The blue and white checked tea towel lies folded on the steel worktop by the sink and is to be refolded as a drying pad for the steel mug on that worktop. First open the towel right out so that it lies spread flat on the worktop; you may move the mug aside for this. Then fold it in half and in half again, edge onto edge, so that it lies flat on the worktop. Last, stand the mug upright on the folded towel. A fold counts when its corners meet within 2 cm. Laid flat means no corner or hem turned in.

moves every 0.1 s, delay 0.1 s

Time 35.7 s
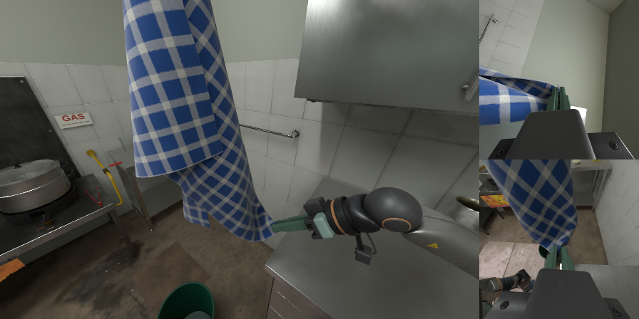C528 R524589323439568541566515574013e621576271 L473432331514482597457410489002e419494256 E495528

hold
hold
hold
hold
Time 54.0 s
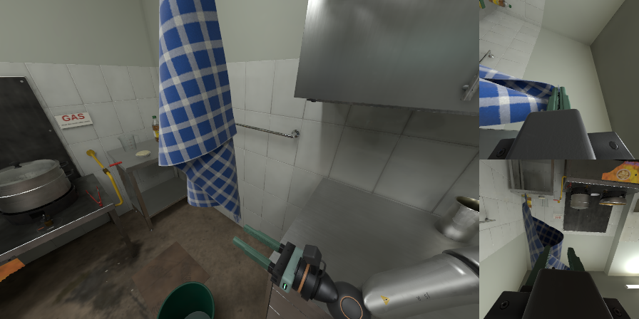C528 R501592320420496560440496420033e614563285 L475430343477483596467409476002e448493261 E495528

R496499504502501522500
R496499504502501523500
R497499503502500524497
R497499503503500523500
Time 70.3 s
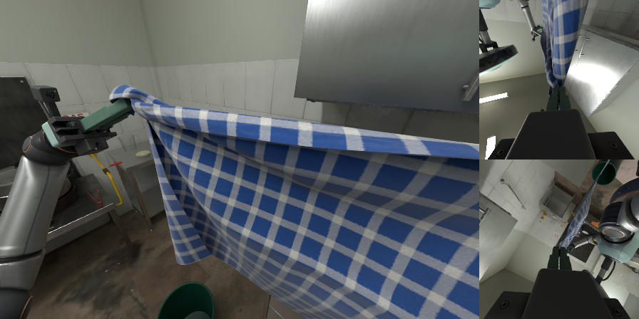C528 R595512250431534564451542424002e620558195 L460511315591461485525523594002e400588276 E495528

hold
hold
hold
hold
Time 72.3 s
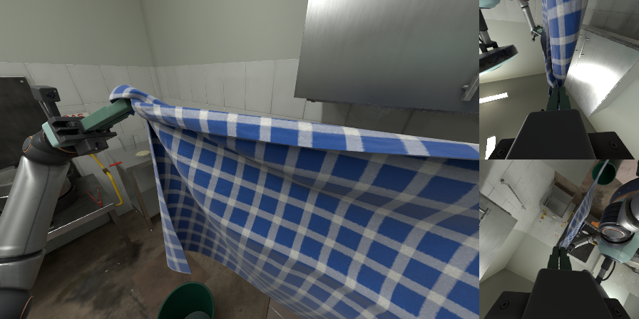C528 R595512250431534564451542424002e620558195 L460511315591461485525523594002e400588276 E495528

hold
hold
hold
hold
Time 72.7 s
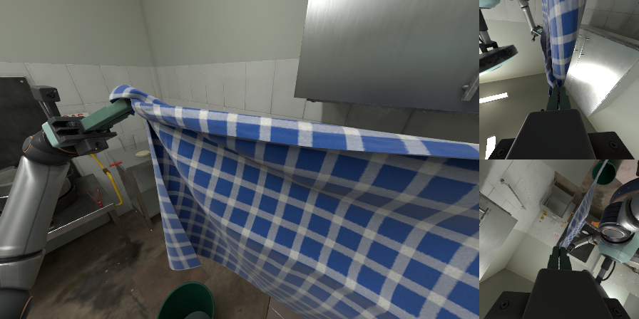C528 R595512250431534564451542424002e620558195 L460511315591461485525523594002e400588276 E495528

hold
hold
hold
hold
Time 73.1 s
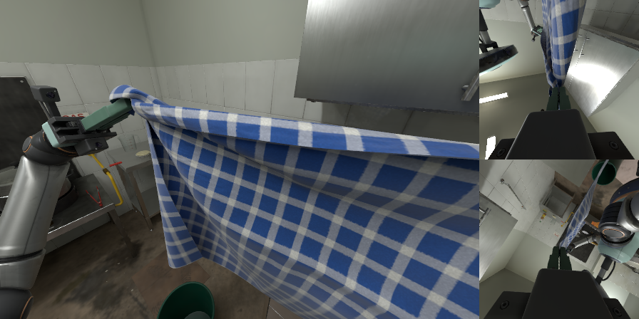C528 R595512250431534564451542424002e620558195 L460511315591461485525523594002e400588276 E495528

hold
hold
hold
hold
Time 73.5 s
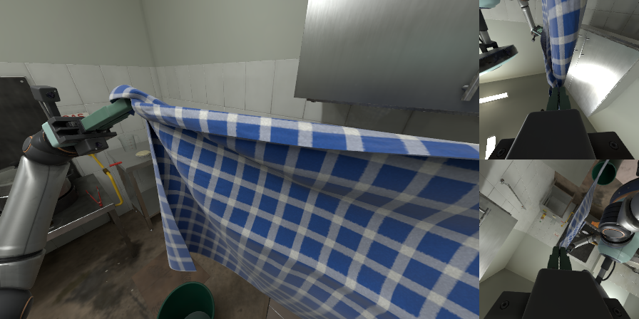C528 R595512250431534564451542424002e620558195 L460511315591461485525523594002e400588276 E495528

hold
hold
hold
hold
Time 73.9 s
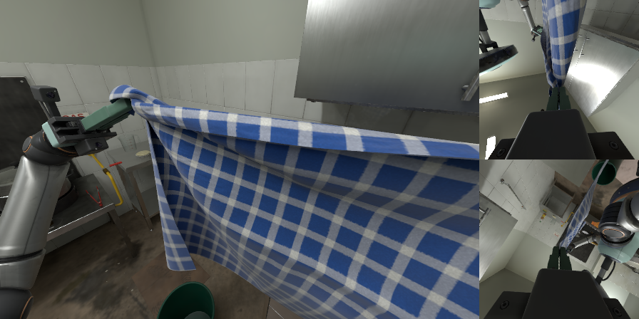C528 R595512250431534564451542424002e620558195 L460511315591461485525523594002e400588276 E495528

hold
hold
hold
hold
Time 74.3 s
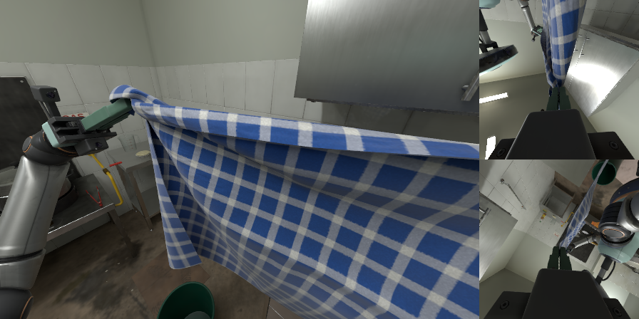C528 R595512250431534564451542424002e620558195 L460511315591461485525523594002e400588276 E495528

hold
R501505500501501501500 L503513501496503502500
R501510500503501503500 L506527503492506504500
R502515499504501505500 L509538505489508505500
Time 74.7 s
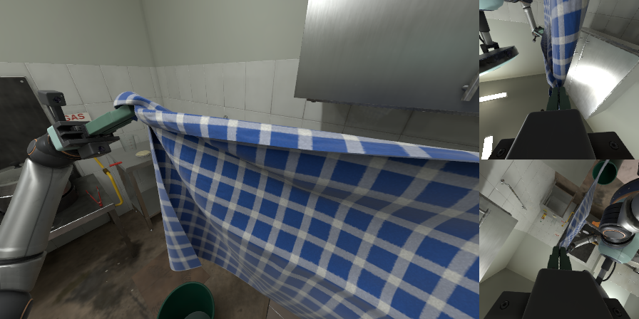C528 R595513250431532565449543425002e620560194 L461516315591462484527527592002e400588276 E495528

R502518499504502505500 L511545505487509506500
R502519500505502505500 L511549505486510507500
R502520499505502505500e493533503 L510550506485510507500
R502519499505501504500e496534510 L511549506485510507500
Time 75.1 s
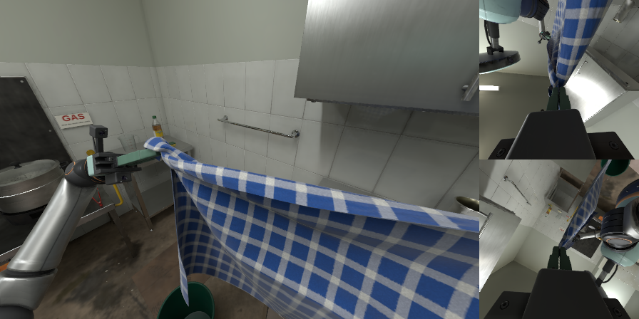C528 R596521250430522568444544429002e617572193 L466536317592467479536547580002e401595272 E495528

R502519500504499503500 L511548505484510508500
R502518500504497500500 L510545505483510508500
R502517499504495497500 L510544505481511508500
R502517499503494495500 L510544505481511509500
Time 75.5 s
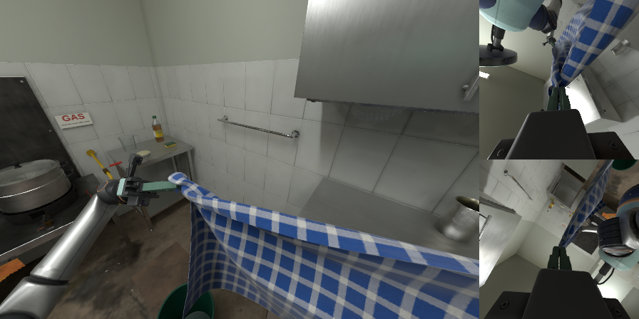C528 R597529249428515568445547431002e614585196 L470557319591470472541570559002e403599270 E495528

R502517500503494495500 L510543505481511509500
R501517499503494496500 L510543505481511509500
R502516499503494496500 L510541504482510508500
R502512500503496497500 L507531503486507506500
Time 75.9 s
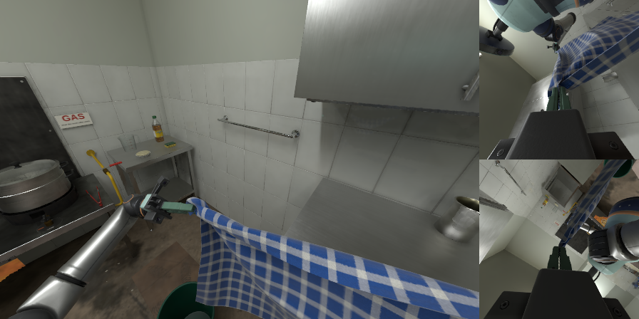C528 R598537249423517561455554429002e614590200 L475576321590472466538588528002e407601272 E495528

R501508500502497498500 L505521502491505505500
R500504499 L503511501496503503500
L501503501
hold
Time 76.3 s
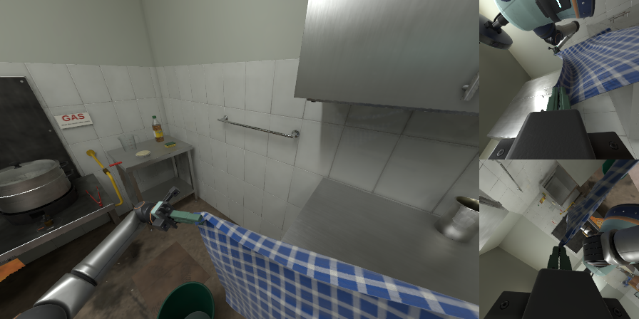C528 R598540249421517559459556428002e614592201 L476584322589473463535593515002e411601274 E495528

hold
hold
hold
R500500500
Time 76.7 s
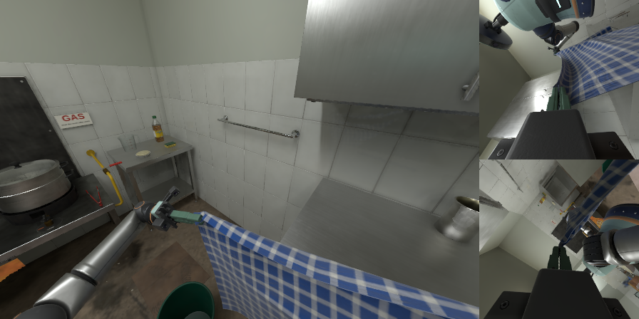C528 R598540249421517559459556428002e614592201 L476584322589473463535593515002e411601274 E495528

hold
hold
hold
hold
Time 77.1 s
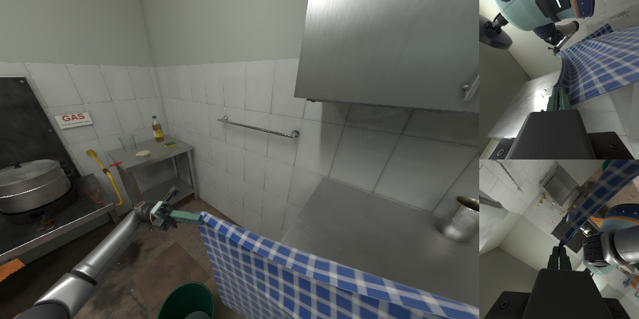C528 R598540249421517559459556428002e614592201 L476584322589473463535593515002e411601274 E495528

hold
hold
hold
hold
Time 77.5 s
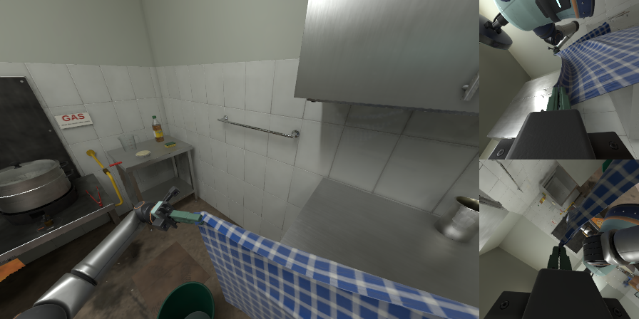C528 R598540249421517559459556428002e614592201 L476584322589473463535593515002e411601274 E495528

hold
hold
hold
hold
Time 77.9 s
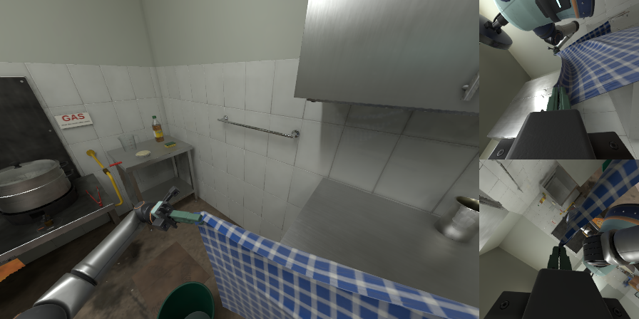C528 R598540249421517559459556428002e614592201 L476584322589473463535593515002e411601274 E495528

hold
hold
hold
hold
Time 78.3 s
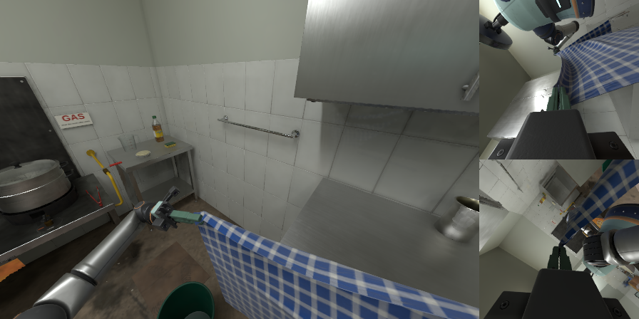C528 R598540249421517559459556428002e614592201 L476584322589473463535593515002e411601274 E495528

hold
hold
hold
hold
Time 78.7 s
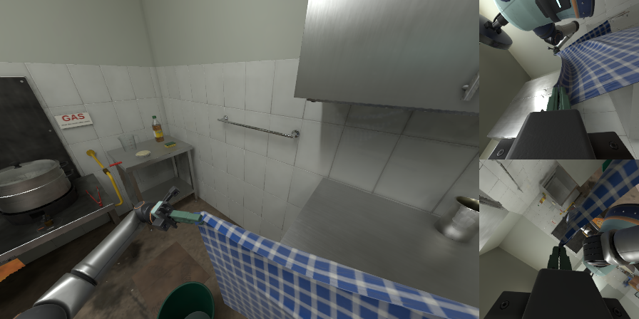C528 R598540249421517559459556428002e614592201 L476584322589473463535593515002e411601274 E495528

hold
hold
hold
hold
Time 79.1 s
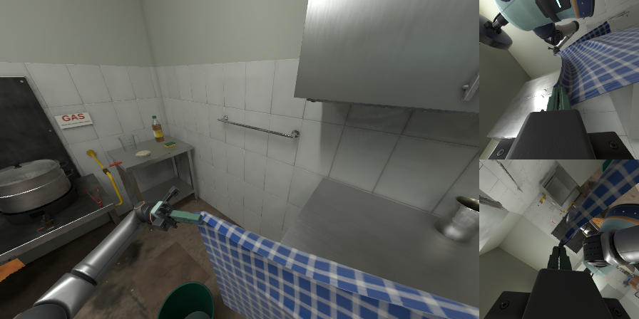C528 R598540249421517559459556428002e614592201 L476584322589473463535593515002e411601274 E495528

hold
hold
hold
hold
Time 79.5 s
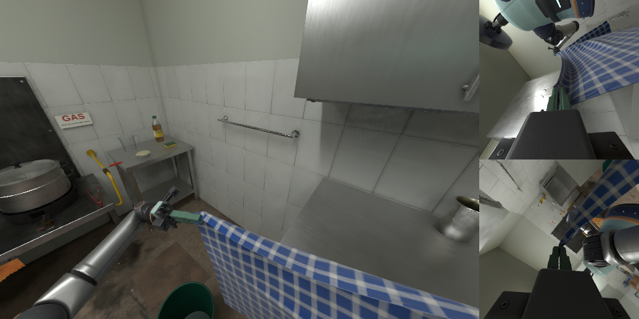C528 R598540249421517559459556428002e614592201 L476584322589473463535593515002e411601274 E495528

hold
hold
hold
hold
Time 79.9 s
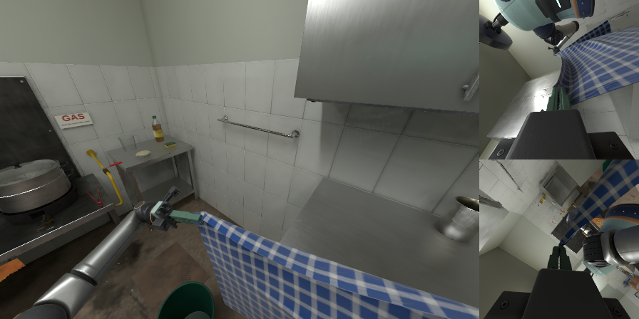C528 R598540249421517559459556428002e614592201 L476584322589473463535593515002e411601274 E495528

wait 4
R507504505496504501500 L503498503501495498500
R514510510491508502500 L507497506502489497500
R521514514487511502500 L510496509503484496500
R526516518485514503500 L513494511504480495500
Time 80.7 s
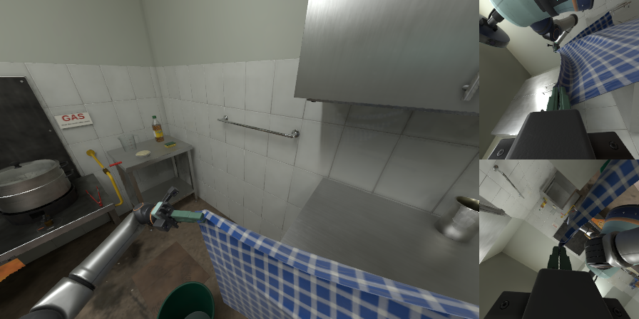C528 R601542251424520562454551427002e613591200 L478583323591471470535591520002e410603272 E495528

R527518520484516503500 L514494512504479494500
R527518519484516503500 L513494512504479494500e499515479
R527518518483515503500 L513495512504479494500e503516480
R527518519483515503500 L514496513504479494500e509518481
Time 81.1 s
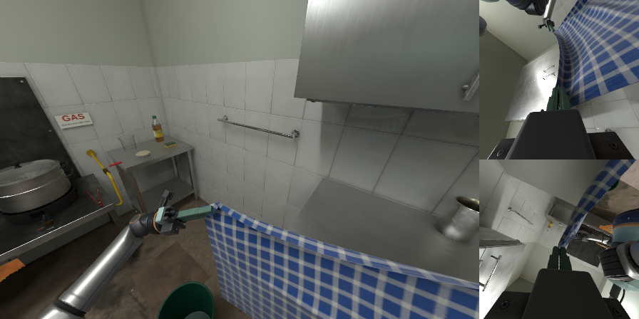C528 R613550260438533571436531429002e613587196 L484581328594465496534587536002e409610263 E495528

R527519519483516503500 L516498513504479494500e515520482
R526520518484515502500 L516499514504480494500e519518484
R527523520486509499500 L518501515500482496500e520516487
R530526522489503495500 L520503516494484497500e518512490
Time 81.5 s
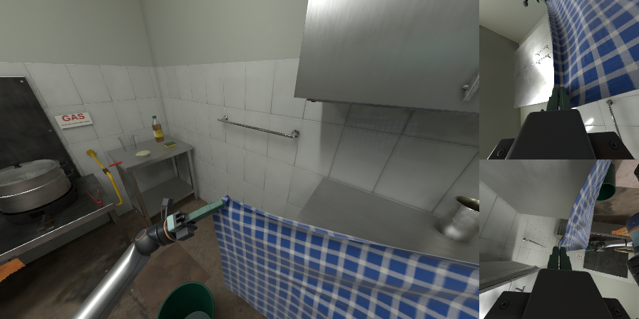C528 R624558268452550572421510440002e615580194 L491580334587456522527581552002e415618255 E495528

R531528523491499492500 L522506518491486498500
R530530523491497490500e514478512 L523507518490487499500
R530532524491497490500e513477512 L524509519489488498500
R530531523491497490500e513483518 L524511519489488498500
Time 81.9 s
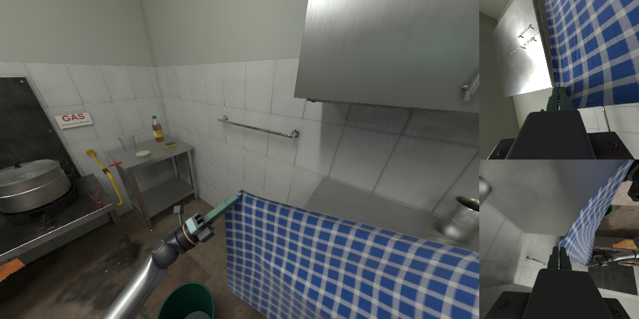C528 R637571278458565563422509438002e621572199 L500581341579458545519586548002e422622252 E495528

R529530522492497490500e514489524 L524511519489488499500
R527528520492498491500e512490523 L521510518490489499500
R521520515494499493500 L515508513493492499500
R513512509496499495500 L509505509495494500500
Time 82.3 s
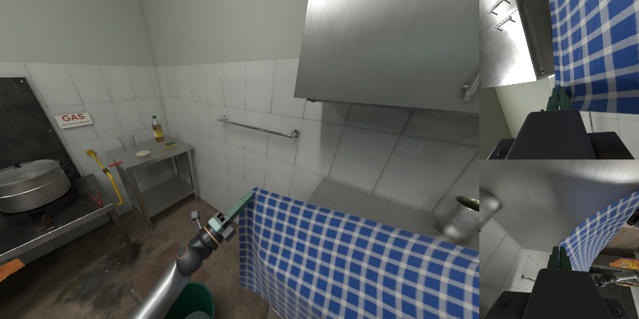C528 R650584288465578552426511433002e627566209 L511586349568464564514592537002e432624254 E495528

R506506504
L500500502
hold
hold
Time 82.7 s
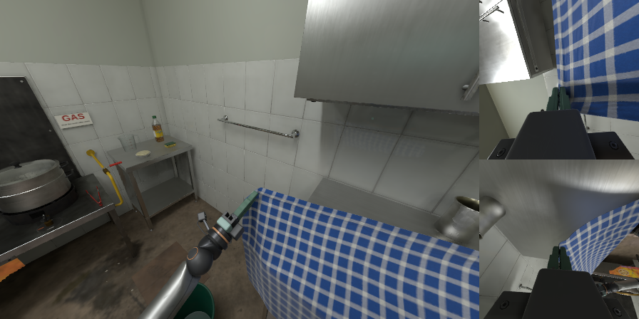C528 R653588291467581549428512432002e628564212 L514587351565467568513593533002e434624255 E495528

hold
hold
hold
hold
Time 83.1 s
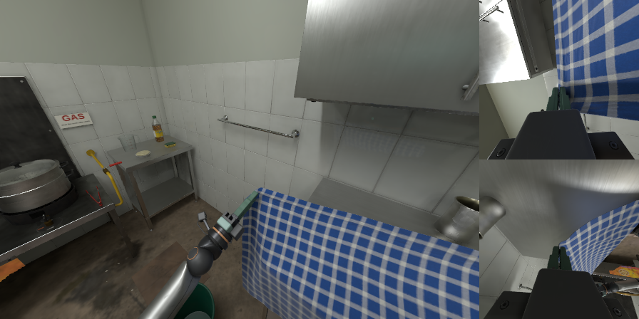C528 R653588291467581549428512432002e628564212 L514587351565467568513593533002e434624255 E495528

hold
hold
hold
hold
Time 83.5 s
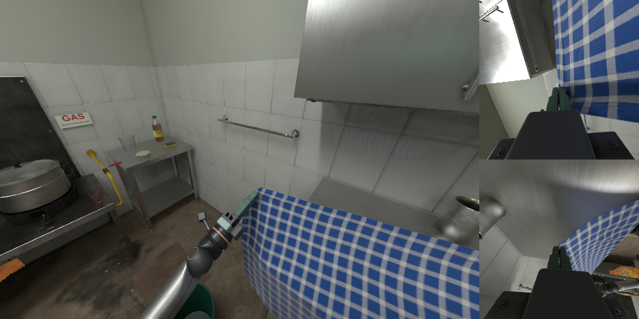C528 R653588291467581549428512432002e628564212 L514587351565467568513593533002e434624255 E495528

hold
hold
hold
hold
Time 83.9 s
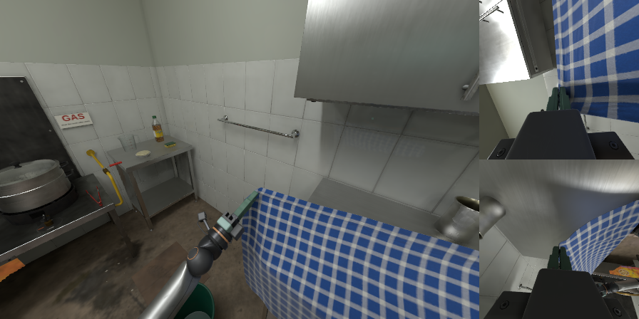C528 R653588291467581549428512432002e628564212 L514587351565467568513593533002e434624255 E495528

hold
hold
hold
hold
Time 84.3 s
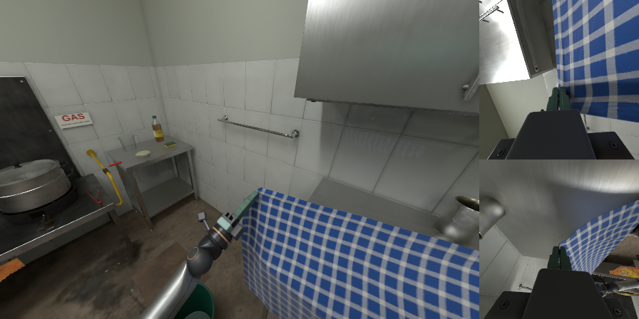C528 R653588291467581549428512432002e628564212 L514587351565467568513593533002e434624255 E495528

hold
hold
hold
hold
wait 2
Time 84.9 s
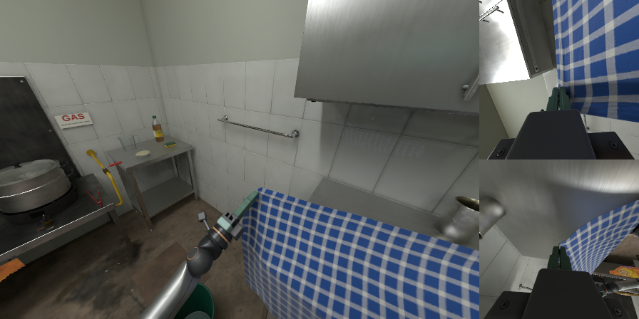C528 R653588291467581549428512432002e628564212 L514587351565467568513593533002e434624255 E495528

hold
hold
hold
hold
R508508506498502498500 L506508507498500502500
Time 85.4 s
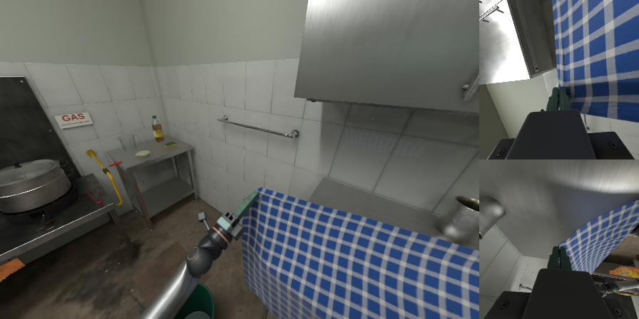C528 R653588291467581549428512432002e628564212 L514587351565467568513593533002e434624255 E495528

R517518514496504495500 L514517513496500504500
R524527522495506493500 L521524519494499506500
R528532526494507492500 L525528522492499507500
R531534528493508491500 L527530524491500508500
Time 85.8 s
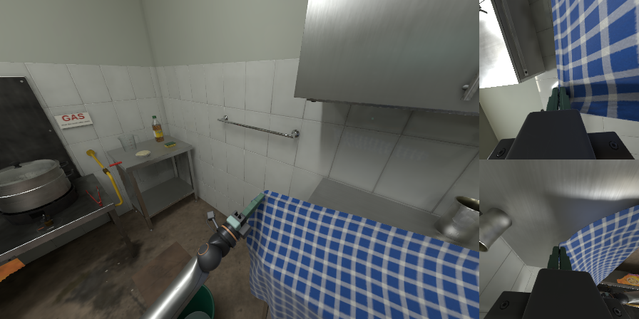C528 R661597298476586545424513436002e630563217 L521595357567475570507596527002e437622259 E495528

R531534528493508491500 L527530524492500508500
R529531526495508490500 L525528522492500508500
R527527523496507490500 L523525519492500508500
R525525521498507491500 L521523518493500507500
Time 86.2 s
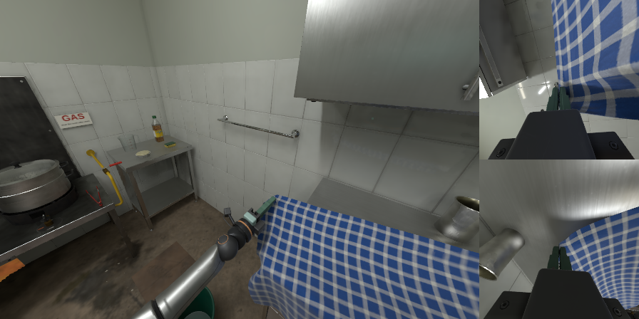C528 R673611310492592538420517443002e632559231 L533607367569491572496599516002e443615270 E495528

R524524521499507491500 L520522518493501507500
R523522520499507491500 L520521517493501507500
R523521520499507491500 L519520517493500507500
R521519518499506492500 L517518515494500506500
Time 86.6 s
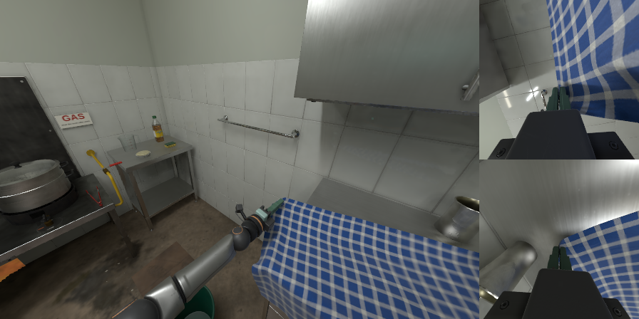C528 R684621319508593536417526450002e632558243 L543616374570505571487599506002e451607279 E495528

R516515513499505493500 L512514512495500505500
R509509507 L506508508
L500503504
R501500500 L498501502499500501500
